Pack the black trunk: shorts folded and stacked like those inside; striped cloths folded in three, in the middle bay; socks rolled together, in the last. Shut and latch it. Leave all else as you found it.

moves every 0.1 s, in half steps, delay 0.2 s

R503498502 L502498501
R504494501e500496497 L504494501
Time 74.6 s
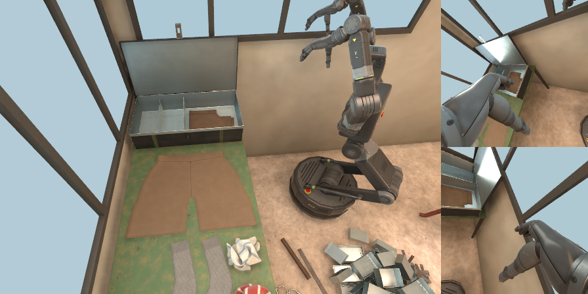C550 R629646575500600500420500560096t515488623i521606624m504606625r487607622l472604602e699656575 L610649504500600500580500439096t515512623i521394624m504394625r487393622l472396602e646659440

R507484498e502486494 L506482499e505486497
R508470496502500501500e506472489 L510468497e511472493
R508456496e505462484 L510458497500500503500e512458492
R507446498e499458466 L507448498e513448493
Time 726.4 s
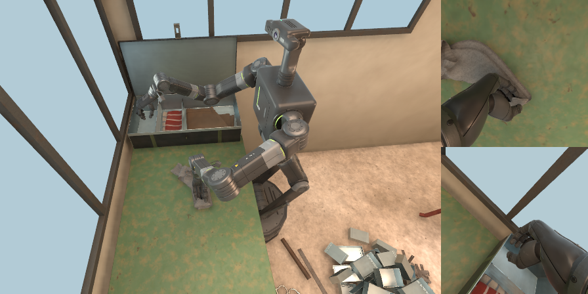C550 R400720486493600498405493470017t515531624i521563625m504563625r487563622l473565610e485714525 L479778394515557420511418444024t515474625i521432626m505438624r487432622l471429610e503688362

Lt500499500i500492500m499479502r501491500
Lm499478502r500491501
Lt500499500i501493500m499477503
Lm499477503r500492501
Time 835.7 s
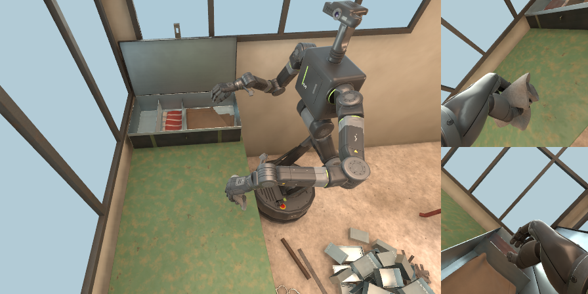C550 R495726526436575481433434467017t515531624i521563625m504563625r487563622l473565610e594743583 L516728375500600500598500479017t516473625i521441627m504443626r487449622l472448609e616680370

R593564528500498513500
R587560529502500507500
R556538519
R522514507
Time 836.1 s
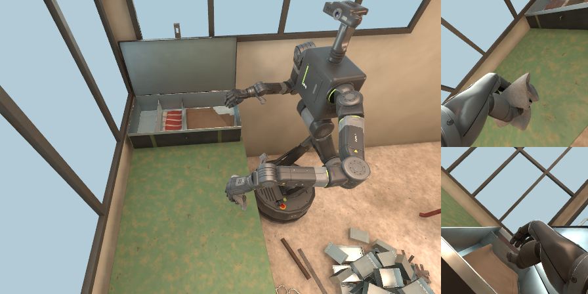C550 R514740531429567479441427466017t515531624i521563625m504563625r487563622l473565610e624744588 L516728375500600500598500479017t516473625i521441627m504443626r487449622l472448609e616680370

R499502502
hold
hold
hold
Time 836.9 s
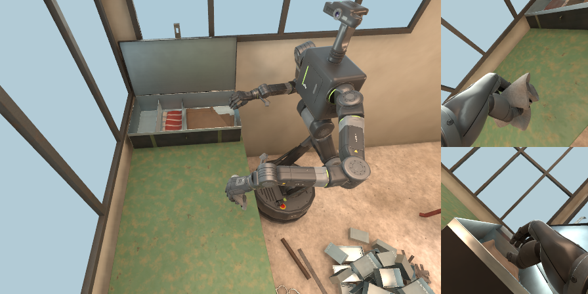C550 R518744532428567480441427466017t515531624i521563625m504563625r487563622l473565610e634742588 L516728375500600500598500479017t516473625i521441627m504443626r487449622l472448609e616680370

hold
hold
R529528515502500497500
R557560528506502489500
R567584535508504483500
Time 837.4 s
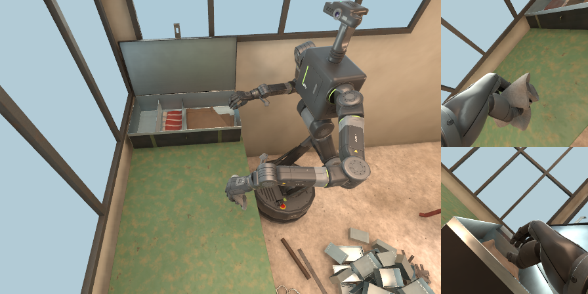C550 R518744533428567480441427466017t515531624i521563625m504563625r487563622l473565610e634742588 L516728375500600500598500479017t516473625i521441627m504443626r487449622l472448609e616680370

R558602536511506476500t500489503
R553618540512506472500t500473509
R556634545513506467500t500456517
R499500504500500500500t500445523i499492499m500498500r500499500l500499500 B500500500
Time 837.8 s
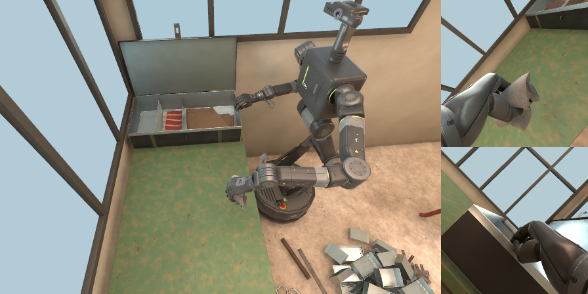C550 R528754538433572484436432464000t515564609i521566626m504563625r487563622l473565610e645737590 L516728375500600500598500479017t516473625i521441627m504443626r487449622l472448609e616680370

Rt500438522i499493499
Rt503431519
Rt506436513
Rt507438512i500498500
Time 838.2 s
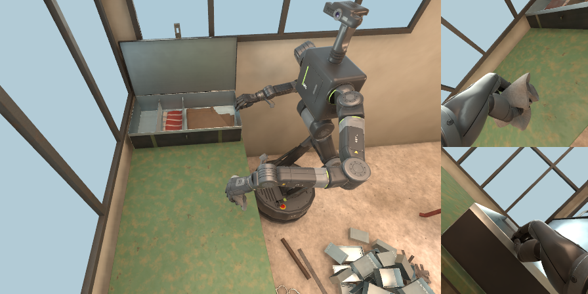C550 R528753538433572485435433464000t515560612i521565626m504563626r487563622l473565610e645737590 L516728375500600500598500479017t516473625i521441627m504443626r487449622l472448609e616680370

Rt508439509i500498500
Rt508440509
Rt509440509
hold
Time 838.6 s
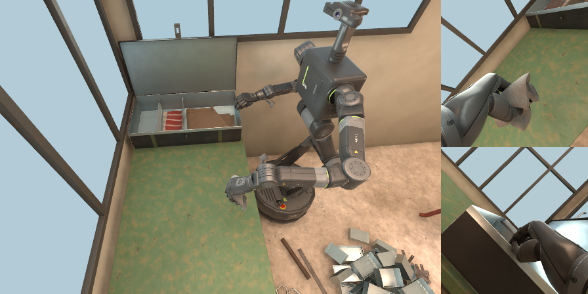C550 R528751538432571484436431465000t517555616i521563626m504562625r487562622l473565610e645737590 L516728375500600500598500479017t516473625i521441627m504443626r487449622l472448609e616680370

R512528504501498496500t509440508
R510510497498496503500
R513482490493494512500t510441507
R518456481490490523500
R531442476488486528500
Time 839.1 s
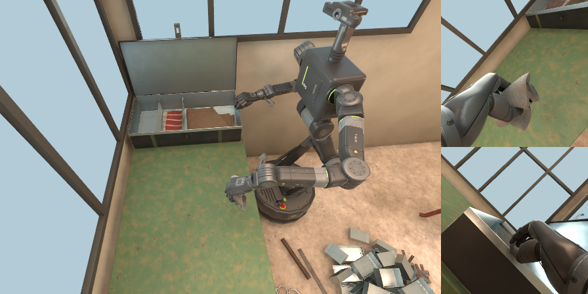C550 R527749537429568482440428465001t517547620i521562626m504562625r487562622l473565610e645737590 L515728375500600500598500479017t516473625i521441627m504443626r487449622l472448609e616680370

R544442476486486530500t511467499
R565468485485488522500t510483498
R583508502489490507500t508498499
R579546517495496493500t494521501
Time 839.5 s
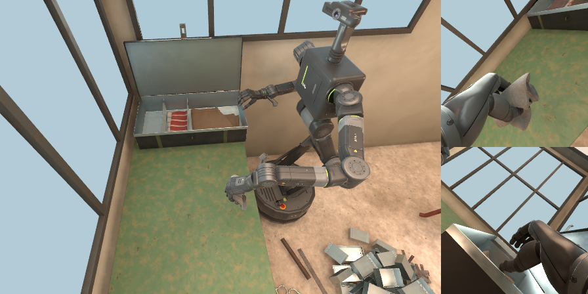C550 R532738532419551471458415467047t524500626i521562626m504562625r487562622l473565610e649735590 L516728375500600500598500479017t516473625i521441627m504443626r487449622l472448609e616680370

R563568524501502483500t491529500
R543584529506506477500t490526499
R531590532508506473500t494514498
R516568525508506481500t497506499
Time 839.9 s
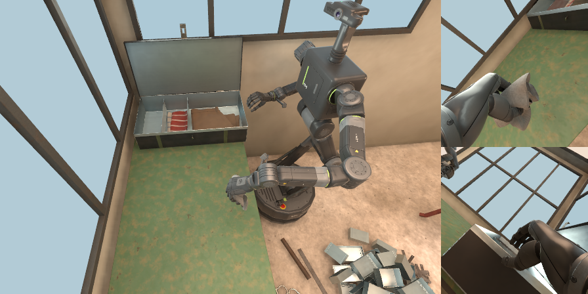C550 R548748535423555468454417468026t519521626i521562626m504562625r487562622l473565610e662726591 L516728375500600500598500479017t516473625i521441627m504443626r487449622l472448609e616680370

R504534514
hold
Rt500501500
R499498502
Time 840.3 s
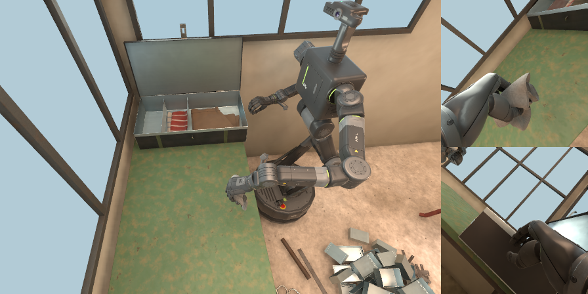C550 R551759539428564473444424466017t515531625i521562626m504562625r487562622l473564610e666723590 L516728375500600500598500479017t516473625i521441627m504443626r487449622l472448609e616680370

R500506503500500497500
R506526512503502490500
R512550520505504484500
R520570529507506478500
R529584531508508473500
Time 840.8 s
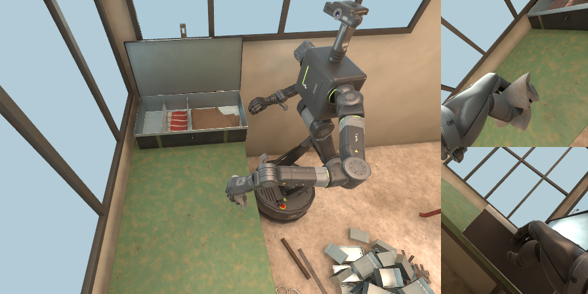C550 R552763541431568475441427466016t515531625i521562626m504562625r487562622l473565610e666723591 L516728375500600500598500479017t516473625i521441627m504443626r487449622l472448609e616680370

R535588533510508472500
R539588534510508472500
R542584534510508472500
R545582533510508475500
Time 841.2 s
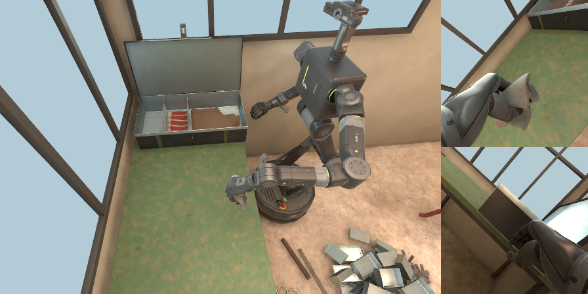C550 R559780547443580483427441465016t515531625i521562626m504562625r487562622l473565610e667722590 L516728375500600500598500479017t516473625i521441627m504443626r487449622l472448609e616680370

R549582534510506475500
R552582534508506473500
R555582534510506472500
R553582532510508472500
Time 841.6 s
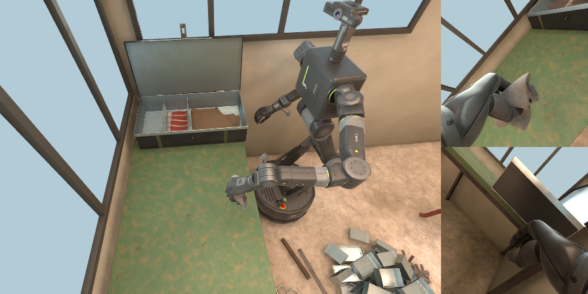C550 R569798554458590491416457466016t515531625i521562626m504562625r487562622l473564610e669721589 L516728375500600500598500479017t516473625i521441627m504443626r487449622l472448609e616680370

R553580532508508473500
R551580533510508475500
R549580531510506475500
R545584530508506473500
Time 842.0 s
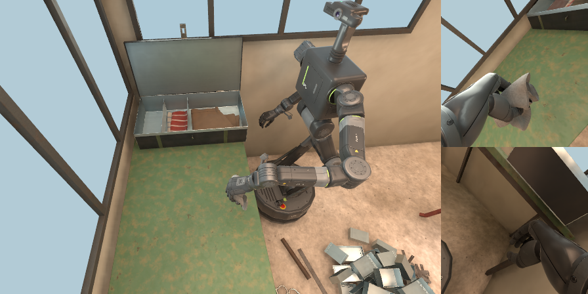C550 R582815561476597498408476468016t515531625i521562626m504562625r487562622l473564610e669721587 L516728375500600500598500479017t516473625i521441627m504443626r487449622l472448609e616680370

R541588532508508473500
R535592530510510472500
R529594528510510472500
R520596523510510472500
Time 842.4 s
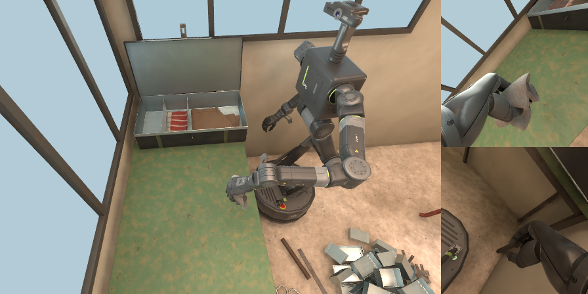C550 R592833568494600505404495472016t515531625i521562626m504562625r487562622l473564610e666725586 L516728375500600500598500479017t516473625i521441627m504443626r487449622l472448609e616680370

R513600518509510469500
R506596512508510471500
R501580508507510475500
R499554504505508484500
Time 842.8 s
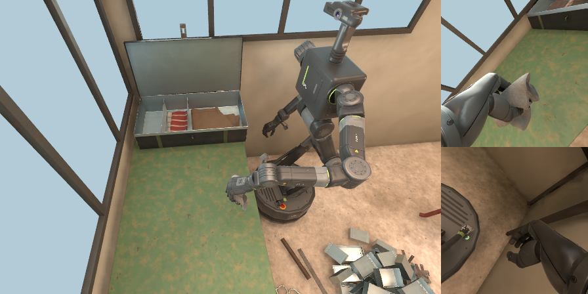C550 R597853572515598512404517480016t515531625i521562626m504562625r487562622l473564610e655735581 L516728375500600500598500479017t516473625i521441627m504443626r487449622l472448609e616680370

R498526503502504491500
R499508502
hold
hold
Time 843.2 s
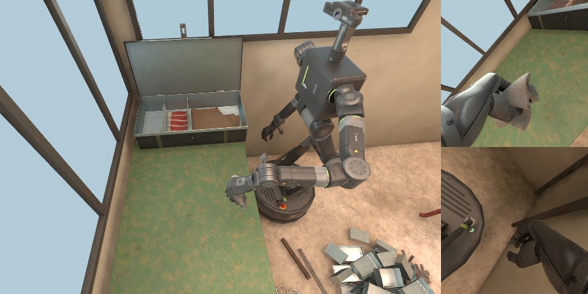C550 R597863573525596513405527485016t515531625i521562626m504562625r487562622l473565610e644742577 L516728375500600500598500479017t516473625i521441627m504443626r487449622l472448609e616680370

hold
B501501497
B504502489
B508503479
B512505469
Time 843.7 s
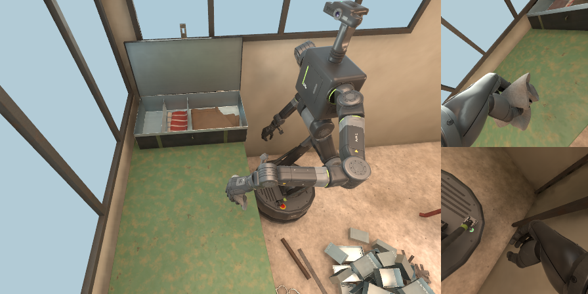C550 R597863573525596513405527485016t515531625i521562626m504562625r487562622l473565610e644742577 L516728375500600500598500479017t516473625i521441627m504443626r487449622l472448609e616680370

B516507459
B520509450
B524509442
B526510435
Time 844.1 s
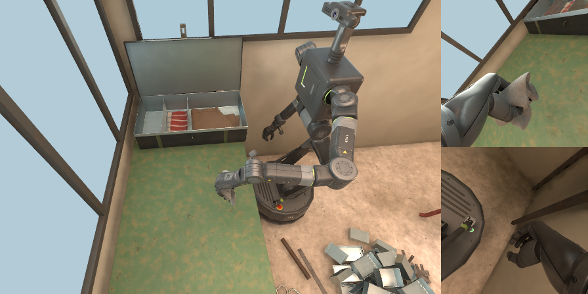C550 R599863573526596511404527493016t515531625i521562626m504562625r487562622l473565610e646742573 L502728382500600500596500471017t516473625i521441627m504443626r487449622l472448609e601680369

B528511428
B530512423
B532512419
B534513416
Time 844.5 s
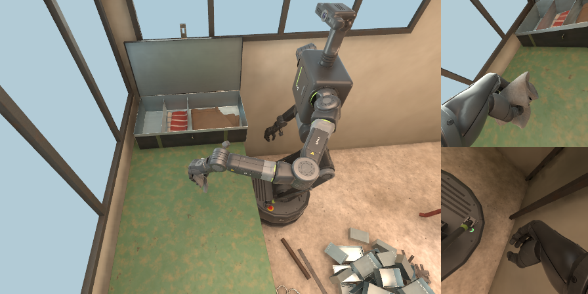C550 R602863571528596506404527510016t515531625i521562626m504562625r487562622l473565610e648742563 L472728401500600500589500454017t516473625i521441627m504443626r487449622l472448609e567680370

B534513414
B535513414
B533512416
B532512419
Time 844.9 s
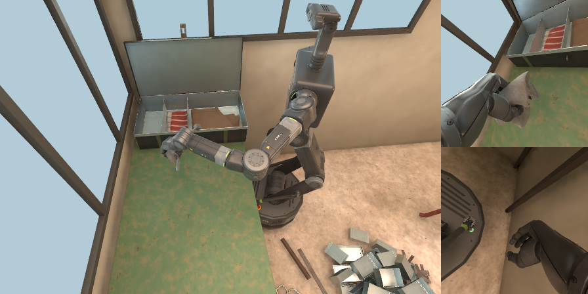C550 R606863568528596499409527533016t515531625i521562626m504562625r487562622l473565610e649742549 L440728433500600500576500435016t516473625i521441627m504443626r487449622l472448609e525680381

B531512422
B530511427
B527510432
B524509439
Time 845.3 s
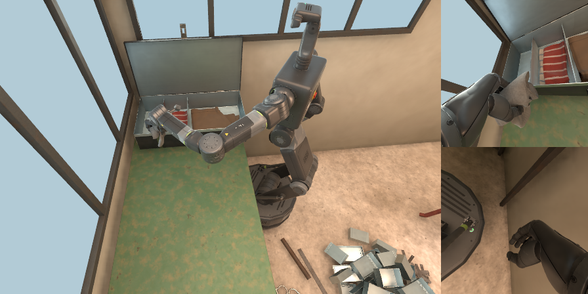C550 R610863564527596493419527553016t515531625i521562626m504562625r487562622l473564610e647742536 L416728472500600500558500419016t516473625i521441627m504443626r487449622l472448609e487680401

B521509447
B517508456
B513506465
B509504475
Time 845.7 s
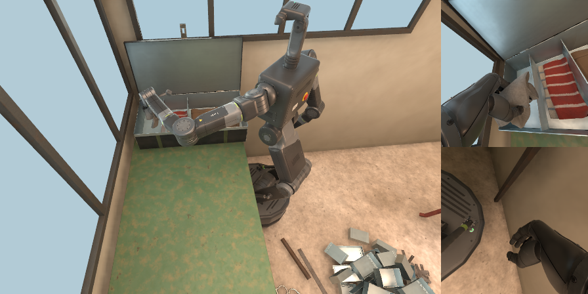C550 R611863561526596488430527566016t515531625i521562626m504562625r487562622l473565610e643742526 L404728505500600500543500410016t516473625i521441627m504443626r487449622l472448609e461680423

B506502486
hold
hold
hold
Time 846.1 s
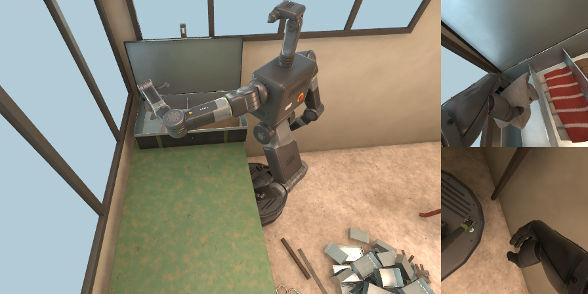C550 R612863559525596486436527571016t515531625i521562626m504562625r487562622l473565610e641742522 L401728520500600500536500407016t517473625i521441627m504443626r487449622l472448609e452680433

hold
hold
hold
hold
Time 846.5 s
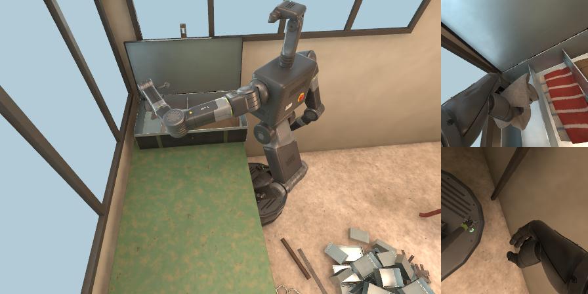C550 R612863560525596486435527571016t515531625i521562626m504562625r487562622l473565610e641742522 L402728520500600500536500407016t517473625i521441627m504443626r487449622l472448609e452680433

hold
hold
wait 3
L491502511500502500500
L480508522500504500500
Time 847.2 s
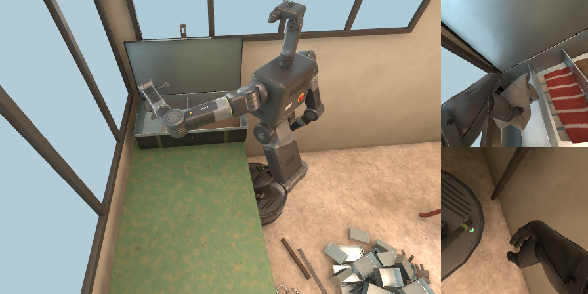C550 R612863560525596486436527571016t515531625i521562626m504562625r487562622l473565610e641742522 L402728520500600500536500407016t517473625i521441627m504443626r487449622l472448609e452680433

L469516536500506500500
L461522543499508502500
L462526544499508502500
L466530539500508500500
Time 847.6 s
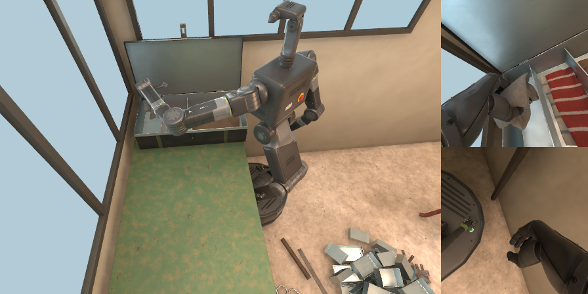C550 R612863559525596486435527571016t515531625i521562626m504562625r487562622l473564610e641742522 L398730523500600500534500406016t517473625i521441627m504443626r487449622l472448609e450682439

L476534530500508500500
L484536523499508502500
L489540517499506502500
L493544515
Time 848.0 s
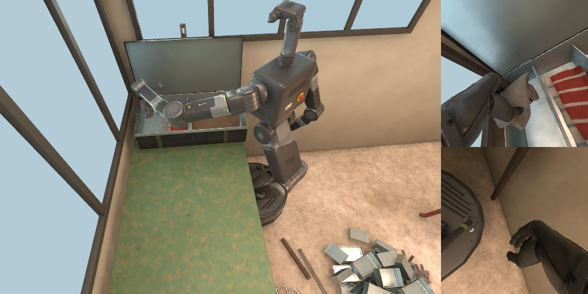C550 R612863560525596486436527571016t515531625i521562626m504562625r487562622l473565610e641742522 L391736531501600500528500404016t517473625i521441627m504443625r487449622l472448609e449686452

L494548513
L496552512502502501500
L497558510
L499558507
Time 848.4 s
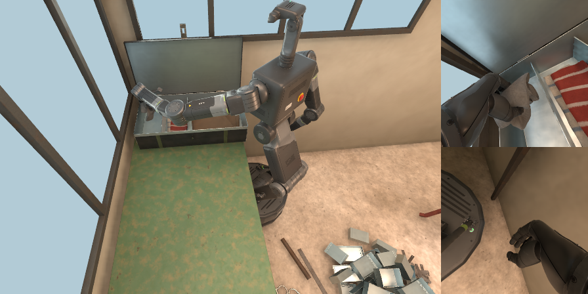C550 R612863560525596486436527571016t515531625i521562626m504562625r487562622l473565610e641742522 L389745534500600499526499403016t517473625i521441627m504443625r487449622l472448609e450689460

L501548506
L500536503
L500520503
hold
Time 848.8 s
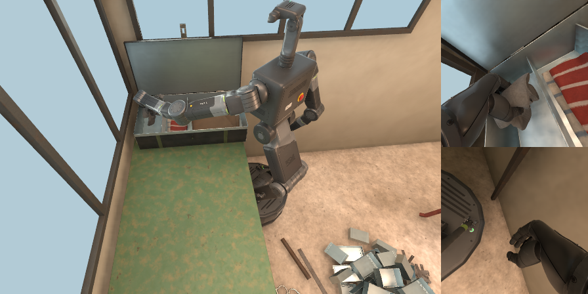C550 R612863560525596486436527571016t515531625i521562626m504562625r487562622l473565610e641742522 L388757535500600500525500403016t517473625i521441627m504443625r487449622l472448609e452695465

hold
L502498501
hold
hold
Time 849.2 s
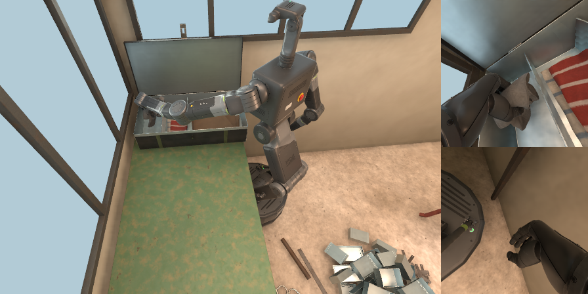C550 R612863560525596486436527571016t515531625i521562626m504562625r487562622l473565610e641742522 L388760535500600500525500403016t517473625i521441627m504443625r487449622l472448609e452696467

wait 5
L500506503
L500516503
L500528503
L499536502
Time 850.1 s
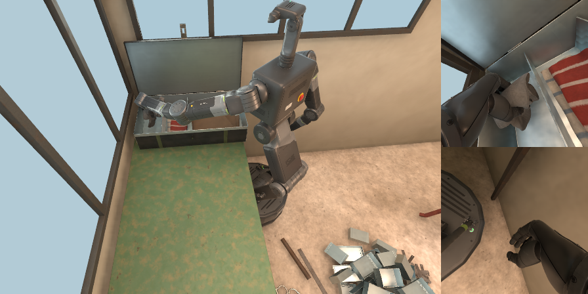C550 R612863560525596486436527571016t515531625i521562626m504562625r487562622l473565610e641742522 L388761535500600500525500403016t517473625i521441627m504443625r487449622l472448609e452696467

L502538501
L502534501
L501528496
L500524490
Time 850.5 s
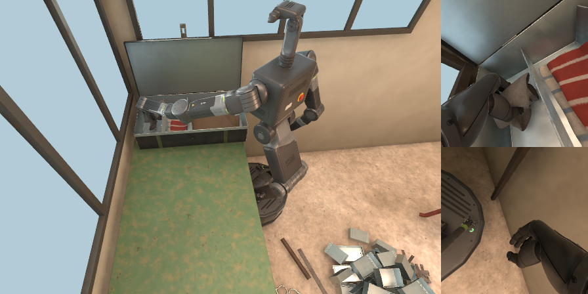C550 R612863560525596486436527571016t515531625i521562626m504562625r487562622l473565610e641742522 L388768535500600500525500403016t517473625i521441627m504443625r487449622l472448609e454698472

L502522478
L504520470
L504518463
L506516461
